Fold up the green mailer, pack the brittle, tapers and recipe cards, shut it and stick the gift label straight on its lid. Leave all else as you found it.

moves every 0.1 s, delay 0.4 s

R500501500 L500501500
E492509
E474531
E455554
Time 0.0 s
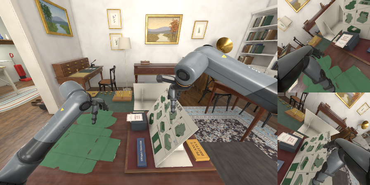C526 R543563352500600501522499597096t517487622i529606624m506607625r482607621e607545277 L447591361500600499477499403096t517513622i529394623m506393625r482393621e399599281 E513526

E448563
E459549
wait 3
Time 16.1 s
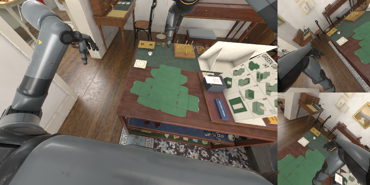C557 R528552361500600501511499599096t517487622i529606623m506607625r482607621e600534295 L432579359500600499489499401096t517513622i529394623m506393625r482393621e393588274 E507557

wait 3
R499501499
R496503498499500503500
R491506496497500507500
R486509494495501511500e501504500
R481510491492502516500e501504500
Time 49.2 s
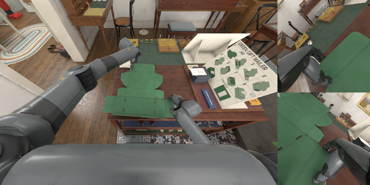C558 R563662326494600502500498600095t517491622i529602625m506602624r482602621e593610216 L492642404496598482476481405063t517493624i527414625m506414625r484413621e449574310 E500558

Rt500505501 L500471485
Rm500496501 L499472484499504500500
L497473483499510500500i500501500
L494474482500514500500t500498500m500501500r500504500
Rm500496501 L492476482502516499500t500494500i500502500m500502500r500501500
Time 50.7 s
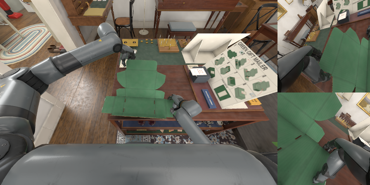C558 R563662327494600502500498600094t517491622i529602624m506602624r482602621e594610216 L484608374492599493430489430046t517482623i526421625m506419625r485421621e407566299 E500558

L498495473501517497500t501482496i499510498m500504499
L499497472501517497500t502480494i499511498m500505499
L500499471500517497500t501489497i500506499m500502499
L500501469499517499500t501493499i499507500m500505500r500504500
L500502476499513500500t500499501r501507500
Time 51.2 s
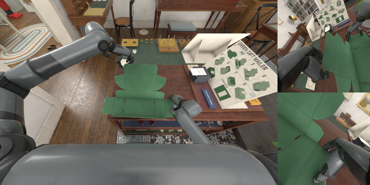C558 R563662327494600502500498600094t517491623i529602624m506602624r482602621e594610216 L482601360497600499411497455029t517471622i526428624m506424624r485426621e397564291 E500558

L501502490t500505502i500501500r500502500
Lt499509503i500497501
Lt499512503i500495501m500500501
hold
Lt499509501i501494501m500499501
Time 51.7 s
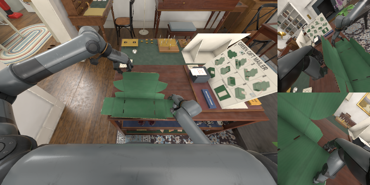C558 R563662327494600502500498600094t517491622i529602624m506602624r482602621e593610216 L481600345500600501402500481011t518462620i525437623m506430624r485431621e391563284 E500558

L499505496500502500500i501494501
Rt500506501 L496511489500506500500
L497510490i500497501
hold
R501510499
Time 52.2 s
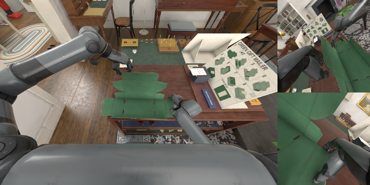C558 R563662327494600502500498600094t517491622i529602624m506602624r482602621e593610216 L481601344500600500402500482030t517476623i526430625m506430625r485429621e390563284 E500558

R501502501500500500500 Li500501500
Li500501499
Rm500497501 Li500501499
Li500501499
L500501499
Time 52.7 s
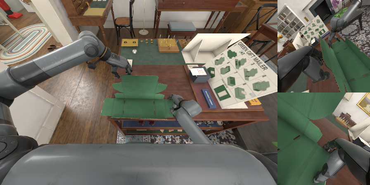C558 R563662326494600502500498600091t517493623i529602624m506601625r482602621e593610216 L480603342500600500401500486032t516477623i526427625m506430625r485429621e389564282 E500558

Rm500501500 Li500501500
Rt501502501
R500506499 L500502499500501500500
R500510497m500501499 L499503496500502500500
R500512496499499501500t502502500m500502499 L500515489500506500500
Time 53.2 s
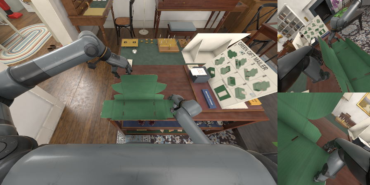C558 R563662327494600502500498600089t516495623i529602624m506599626r482602621e593610216 L480603342500600500401500486032t516477623i526429624m506430625r485429621e389564282 E500558

L503533480500511500500
R500512496500500500500 L506544473500511500500
L507546470500507500500
R500511497t503501501m500501501 L506545469500504501500
L505544469
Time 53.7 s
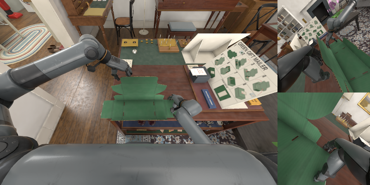C558 R563662327494600501499499600090t516495623i529602624m506601624r482602621e594610217 L480610337500600500400500495031t516477623i526429624m506430625r485429621e389566280 E500558

L505542475
Rt503501500 L506540484
L505536500i500499501
Rt504500500 L502532518
L501529525
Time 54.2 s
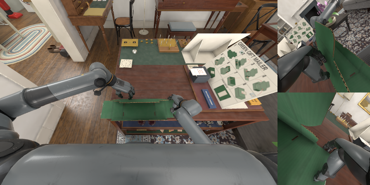C558 R563662326494600501499499600089t516496623i529602624m506602625r482602621e594610217 L483633321500600501400500503031t516477623i526430624m506430625r485429621e387575272 E500558

L501527523
L501525516
L500522508i500499500
L500516505
L500510502i500498500
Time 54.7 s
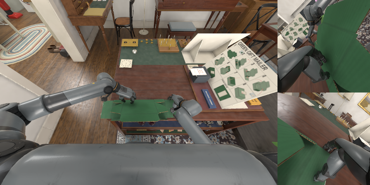C558 R563662326494600501499499600090t517495623i529602624m506602625r482602621e594610216 L485648326500600500400500503031t516477623i526430625m506430625r485429621e392582274 E500558

L497500505499499500500
L492488512499497501500i500497501
L485477523500497501500
Rm500501500 L479472530i500499500
L477477530
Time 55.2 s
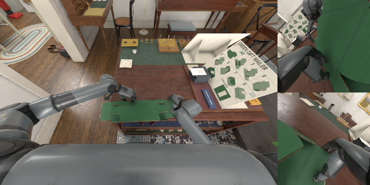C558 R563662326494600501499499600091t517494623i529602624m506602625r482602621e594610216 L484654331501600500400501502031t516477623i526430625m506430625r485429621e396586277 E500558

L479487526i500501500
L481493523i500501500
L482495522e500491506
L473500522e498491504
L460508521e496494499
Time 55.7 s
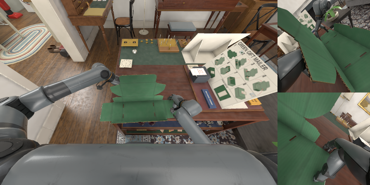C558 R563662326494600501499499600091t518494623i529602624m506602624r482602621e594610216 L474643344500600500400500499032t516477623i526428625m506430625r485429621e394579280 E500558

L458513516
L467515509
L474516504
L475516503
Rt502502501 L482513502
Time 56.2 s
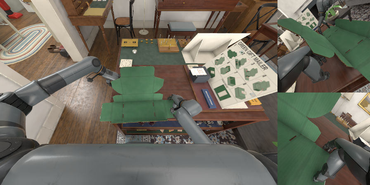C558 R563662326494600501499499600091t518494623i529602624m506602624r482602621e594610216 L456644354500600500400500499032t516477623i526429625m506430625r485429621e393576281 E500558

Rm500500501 L492507501
hold
L501501501
Rt502502500
hold
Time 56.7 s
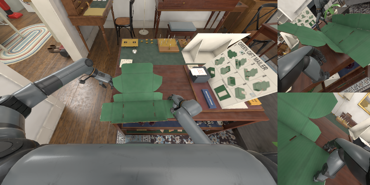C558 R563662326494600501499499600091t517494623i529602624m506602624r482602621e594610216 L445650355501600500400501499032t516477623i526429625m506430625r485429621e393578279 E500558

R500509498t500506502i500496500m500497500r500497500
R500501498t500508501i499494500m500492500r501492500
R500494497t500507501i499495500m500489500r501490500
R497493495500499501500t499503499i499495500m500501500r500495500
R493498491500497501500t499501499i500495500r500497500
R492501490500496501500t500509501i499493501m500496500
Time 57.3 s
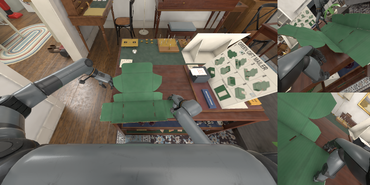C558 R563662326494600501499499600090t517495623i529601625m506602625r483601621e594610216 L445650355500600500400500499032t516477623i526429625m506430625r485429621e392578279 E500558

R493502492499497500500t500501500i500498500m500496500
R496502495499498500500m500495500
R499502499t500501500i500499500m500500499
R500505500t500498500i500501500m500497500
R500508500m500498500
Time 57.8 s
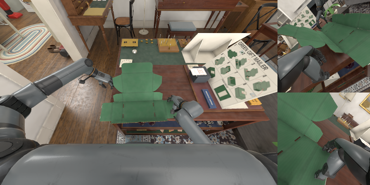C558 R560660322493600500495500600071t517505624i528590625m506596625r483592621e595608213 L445649355500600500400500499032t516477623i526429625m506430625r485429621e392578279 E500558

R500510500
R500511499
R501511500m500500501
R502510501498501500500
R502510503498502500500
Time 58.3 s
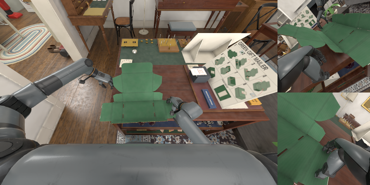C558 R559661322493600500494499600072t517503624i528591625m506592624r483592621e595609213 L445650355500600500400500499032t516477623i526429625m506430625r485429621e392578279 E500558

R503510504498503501500t500502500m500502502
R504510504497503501500m500504502
R505510504497503500500t501504500m500507502
R506510504
R505511503498502500500m500510503
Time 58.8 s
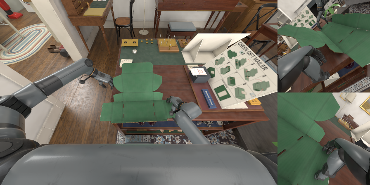C558 R560661323493600502496498600073t516499624i528591625m506587623r483592621e594610214 L445650355500600500400500499032t516477623i526429625m506430625r485429621e393578279 E500558

R504513502m500512503
R503514501m500513503
Rt500503500m500515502
R504514500497501501500m500516502
Rt500504500m500518502
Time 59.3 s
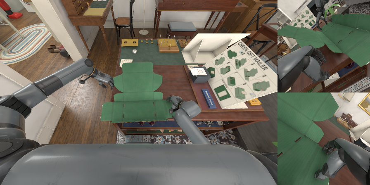C558 R560661325493600502499498600070t517501623i528591625m506585623r483592621e593611215 L445650355500600500400500499032t516477623i526429625m506430625r485429621e393578279 E500558

Rm500519502
R503514500m500520502 L502503501499498499500
R503514498m500521501 L505506498497493496500
R502514497t501503501m500520501 L508509496494489492500
R502514498t501501501m500520501 L509509494493488490500
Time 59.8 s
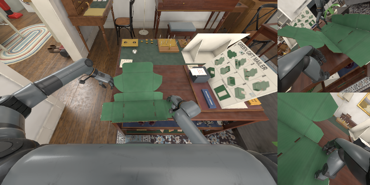C557 R561661326493600503499497600070t517502623i528591625m506586624r483592621e593611215 L446650355500600500400500499032t516477623i526429625m506430625r485429621e393578280 E500558

Rm500515500 L509509493493487490500
Rt500499500m500511500 L508510493493487490500
Rt500498500m500509500 L508510493493487490500
Rm500504500 L509510492493487490500e496504488
Rt500497500m500502501 L509510492493487490500
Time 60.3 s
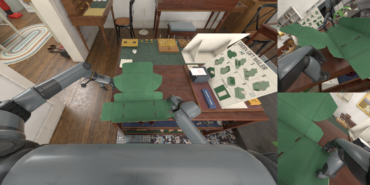C558 R561661325494600503500497600073t517505624i528591625m506598625r483592621e592610214 L449652351515599492403513480032t516477623i526429625m506430625r485429621e391581275 E500558

Rm500500501 L508510492493487490500
Rt500497500m500498501 L508510492493487490500
Rt500497500m500497501 L508510492493487490500
Rt500497500m500495501 L508510491494488491500
Rm500494501 L505506489497493495500
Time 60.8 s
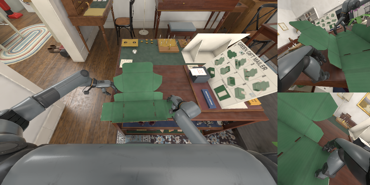C558 R561661325493600502500497600075t517504624i528591625m506600625r483592621e592610214 L454657346536592486415526454032t516477623i526429625m506430625r485429621e390585267 E500558

Rt500497500m500493501 L501501485500498499500
Rm500492501 L497494478504499501500
Rm500491501 L498488471506499502500e479477472
Rm500491501 L506486467507499502500i500501500e480472474
Rm500490501 L516487468506499503500i500501499e484473480
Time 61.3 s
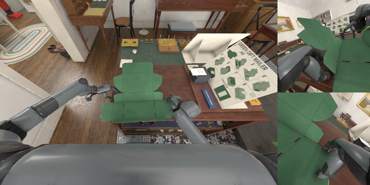C558 R561661325493600502500498600076t517502624i528591625m506598624r483592621e592611214 L457659339550586486428532439032t516477623i526429625m506430625r485429621e388588258 E500558

Rt502501500m500489501 L527490476505498504500i500501499e489475493
Rm500488501 L533493486504498504500e493476510
Rt503502500 L532495497502499503500e498482522
R502514495m500487501 L530497503499500503500e502492523
R501514495t503503500m500486501 L529498506498500504500i500498501e506510512
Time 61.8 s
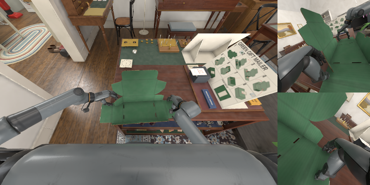C558 R561661325493600502499497600077t515500624i528591625m506597624r483592621e593610215 L462652324545589498428535440031t516477623i526431624m506430625r485429621e380575248 E500558

Rt503504500m500485501 L531502510498499504500m500497501e512530504
Rm500484501 L528507515497498505500m500497500r500499500
R501514496t502505501 L522509517497498506500
Rm500484500 L516509516498499505500
Rt501506501 L512509513498499503500
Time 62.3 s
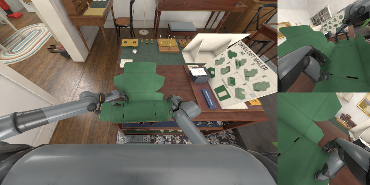C558 R561662325494600503499497600078t517499623i528591625m506595624r483592621e593610214 L477650323539592498427530439031t516477623i526429625m506431624r485430621e381573255 E500558

Rm500484500 L506509506500500502500m500501500
L499507493507502500500
Rt501507501 L493505482512505499500r500499500
Rt500508501 L491505478514506498500r500499500
Rm500489501 L491505478514506498500
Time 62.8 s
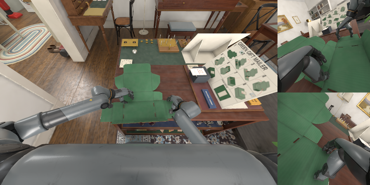C558 R561661325494600503499497600075t518499623i528591625m506591624r483592621e592610214 L486654331532595495426522436032t516477623i526429625m506429624r485430621e390589260 E500558

Rt500508500 L491505479514506498500
L492505479513506497500
Rt500508500m500491500 L490503479508507497500
L487501479503508497500
Rm500491501 L484501481501508497500
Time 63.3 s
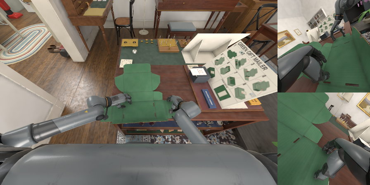C558 R561661325494600503499497600072t517501624i528591625m506589624r483592621e592610214 L481655320535592516421539452032t516477623i526429625m506430624r485429621e384585248 E500558

Rt500505501m500492501 L485501484500507497500
L491500491
Rm500494501
hold
Rt500504500m500494501
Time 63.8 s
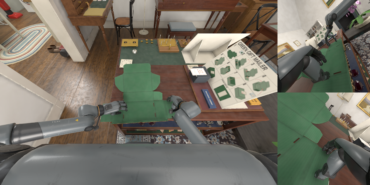C558 R561661325494600503499497600070t517503623i528591625m506589624r483592621e592610214 L475655309542589519418547466032t516477623i526429625m506430624r485429621e379571252 E500558

Rm500495501 L501502502
Rt500503500 L496502501501501500500
Rm500496501 L479502497504503500500
L461502494506504500500
Rm500497501 L454501491507505499500
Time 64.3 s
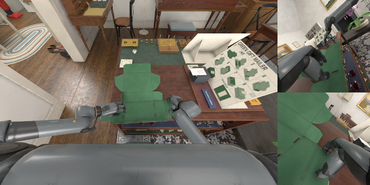C558 R561661325494600503499497600070t517504624i528591625m506589625r483592621e592610214 L473655308544588518418547467032t516477623i526429625m506430624r485429621e378566255 E500558

Rt500502501 L455502487507505499500
Rm500497501 L459503480507505499500
Rm500498501 L466503473508506500500
Rt500501500 L481504463508506500500
L497504456507505499500
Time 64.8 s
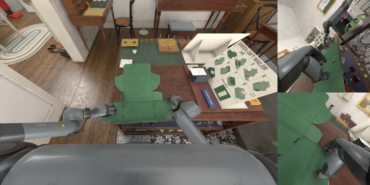C558 R561661325494600503499497600070t517504624i528591625m506589624r483592621e592610214 L454655303546585525417551479032t516477623i526429625m506430624r485429621e376555252 E500558

Rt500500499m500499502 L511504456507505499500
L522506463507506500500e499500495
Rt500499500m500500502 L534508480507506500500e500510501
L538508497507505499500e501518504
Rm500500501 L521506511e501511506
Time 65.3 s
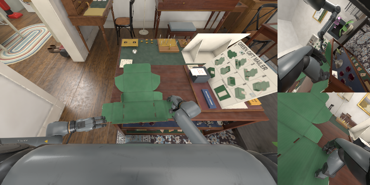C558 R561661325493600502500498600070t517504624i528591625m506590624r483592621e593611215 L447656283550580532416554495032t516477623i526429625m506430624r485429621e375551244 E500558

Rt500498500m500501501 L500502523500502501500
L493500533496503502500
Rt499497500 L496498540494503502500r500501500
Rm500502502 L507495542494504502500
Rt499496500 L518492538494505503500
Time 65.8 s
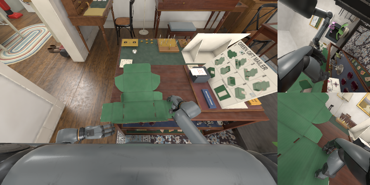C558 R561661325493600503500497600070t517504624i528591625m506590624r483592621e592611214 L458658282553577536416554506032t516477623i526429625m506430624r485429621e376557247 E500558

L527492527495507504500
L531494516496508506500
Rt499495499m500504501 L528495506497507507500r500499500
L523496501498505507500
L521498497499504506500m500498501e504495513
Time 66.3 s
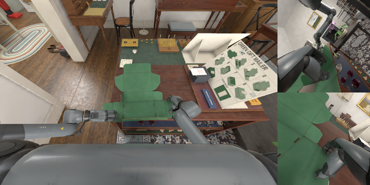C558 R561661325494600502500497600070t517504624i528591625m506589625r483592621e592611214 L464655300551583522414550509031t516477623i526429625m506430624r485430621e378559258 E500558

Rm500505502 L522500495500504506500m500499500e504496513
Rt500494500m500505502 L522503494501503506500e504501510
L519505493501501505500e504503508
L515505493500501504500e503502506
Rt500497499m500506502 L510505495498500503500i500498500
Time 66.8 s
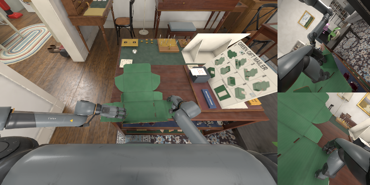C558 R561661325494600503500497600071t517503623i528591625m506590624r483592621e592611214 L476653300542589515410540517031t516477623i526430625m506429625r485429621e381559267 E500558

Rt500498499 L507501502493496502500
L505497508489493501500
Rm500506502 L504495511487492501500
Rt501499500 L505493510487492501500
Rt501500500 L508486505492492502500
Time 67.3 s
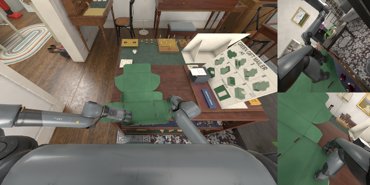C558 R561661325494600503500497600074t516500623i528591625m506591624r483592621e592611214 L483654297536593512407534515032t516477623i526430625m506429624r485429621e383561271 E500558

L510478500497492504500
Rm500507502 L511475498500492505500
Rt501501501 L510477498500493504500
Rt501501501 L506488500i500501500
hold
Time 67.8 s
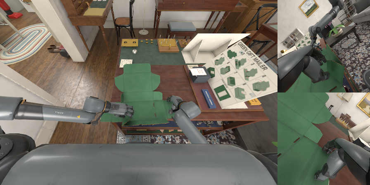C558 R561661325494600503499497600074t516500623i528591625m506591624r483592621e592610214 L485647299531595501405531495032t516477623i526429625m506429624r485429621e383555274 E500558

Rt501501500 L501502502500500500500
hold
Rm500507501
Rt501502500
hold
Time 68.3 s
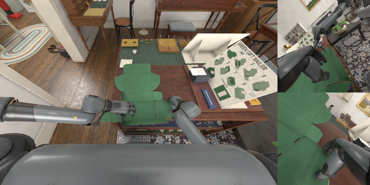C558 R561661325494600503499497600074t517501624i528591625m506591625r483592621e592610214 L488640299528596504405528489032t516478623i526430625m506429624r485429621e382553272 E500558

hold
L505501500500496500500
Rt501502501 L509501498500489499500
Rt501503501 L511500496500485499500
L511499495501484498500
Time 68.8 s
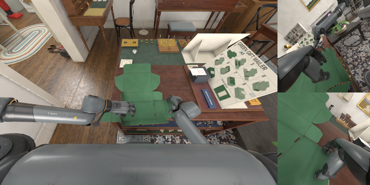C558 R561661325494600503499497600074t517501623i528591625m506592624r483592621e592610214 L488640299528596504405528489032t516478623i526430625m506429624r485429621e382553272 E500558

Rm500506502 L511499496501483498500
L512500496501482498500e503536464
R501514499 L513500496501482498500
L513500495501482498500
Rt502503500 L513501495501482498500
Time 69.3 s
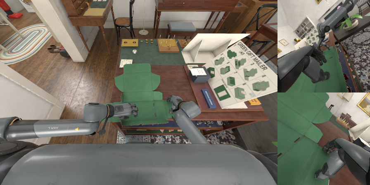C558 R561661325494600502499498600073t516502624i528591625m506592624r483592621e592610214 L493639296529595512412531465032t516478623i526430625m506429624r485429621e380571255 E500558

L513502495501482498500
L512504495501482498500
L512506494501483498500e528530457
Rt502504500 L511507494501483498500
L510508494501482499500
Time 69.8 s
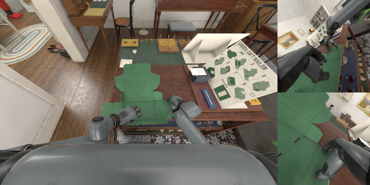C558 R561661325494600503499497600073t517501624i528591625m506592624r483592621e592610214 L499638293526594523430535437032t516478623i526430625m506429624r485429621e387591236 E500558

L510509494501482499500
L510510494500483498500
L509510494500483498500
Rt501504501m500505502 L508511494501483498500
L509511495501483498500e527506483
